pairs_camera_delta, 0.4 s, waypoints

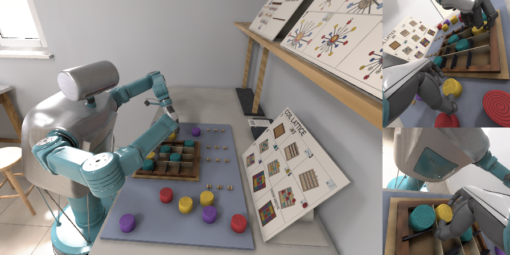R -177 126 912, -3 87 49, -66 -39 64, 28, tips 15 17 107, 16 75 108, 6 45 63. L -102 22 1077, -1 86 51, -66 -39 64, 32, tips 15 -14 109, 15 -80 110, 6 -44 74. Base. Camera 616, 1 -86 -51

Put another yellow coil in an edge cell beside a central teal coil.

R: position x=+15 y=-11 z=-32 rotation rx=-0.1 ry=+6.3 rz=+3.7 grip=+5 thumb thumb_x=+0 thumb_y=-3 thumb_z=+2 index index_x=-1 index_y=+4 index_z=+2 middle middle_x=+0 middle_y=-2 middle_z=+7 | L: position x=+0 y=+0 z=+0 rotation rx=-0.4 ry=-0.5 rz=-0.1 grip=+1 thumb thumb_x=+0 thumb_y=+0 thumb_z=+0 index index_x=+0 index_y=+0 index_z=+0 middle middle_x=+0 middle_y=+0 middle_z=+0 | base forward=+0 left=+1 turn_left=+0.0
